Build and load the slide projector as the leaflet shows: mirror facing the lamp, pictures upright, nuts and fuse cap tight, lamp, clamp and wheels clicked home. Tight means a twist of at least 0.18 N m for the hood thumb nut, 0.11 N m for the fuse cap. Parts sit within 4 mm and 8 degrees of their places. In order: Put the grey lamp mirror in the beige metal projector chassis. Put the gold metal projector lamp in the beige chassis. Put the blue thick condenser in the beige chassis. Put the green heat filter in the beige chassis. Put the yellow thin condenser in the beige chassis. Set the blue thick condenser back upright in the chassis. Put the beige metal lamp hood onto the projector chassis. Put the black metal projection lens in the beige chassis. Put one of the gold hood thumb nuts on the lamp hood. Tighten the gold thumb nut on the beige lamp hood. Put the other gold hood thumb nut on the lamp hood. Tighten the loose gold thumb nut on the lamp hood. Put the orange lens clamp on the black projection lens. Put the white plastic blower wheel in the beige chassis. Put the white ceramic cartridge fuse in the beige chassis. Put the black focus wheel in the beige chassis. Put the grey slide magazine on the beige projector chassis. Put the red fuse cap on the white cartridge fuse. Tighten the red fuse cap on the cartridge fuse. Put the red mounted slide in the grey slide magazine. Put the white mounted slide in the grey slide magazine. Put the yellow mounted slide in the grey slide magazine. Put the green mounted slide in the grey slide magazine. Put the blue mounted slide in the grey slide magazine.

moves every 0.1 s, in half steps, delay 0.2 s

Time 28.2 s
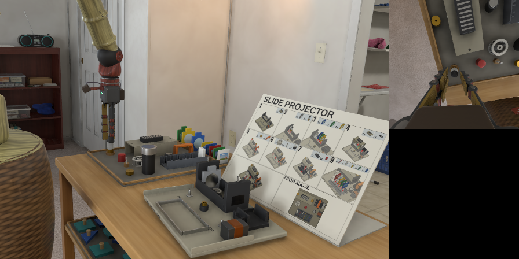C514 R430591573498600499540500408033e404438516

hold
hold
R500498498
hold
hold
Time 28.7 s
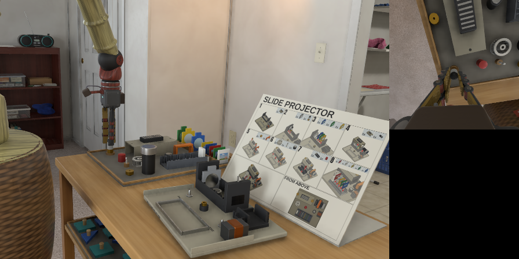C514 R430592573499600500540500408019e404438516

R500492498500502500500
R503466495500506500500
R509436487500510500500
R531418468500520500500
R553420446500530500500
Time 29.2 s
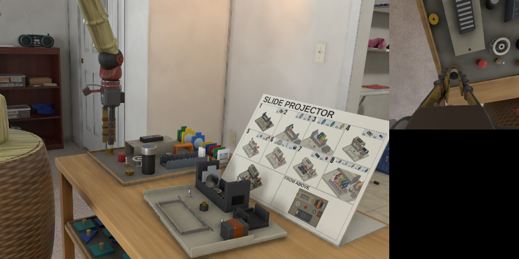C514 R430587573499600500537500407019e403434512

R572434429498538500500
R580452421498544500500
R584466420498546499500
R585474418496548499500
R585476416496552499500
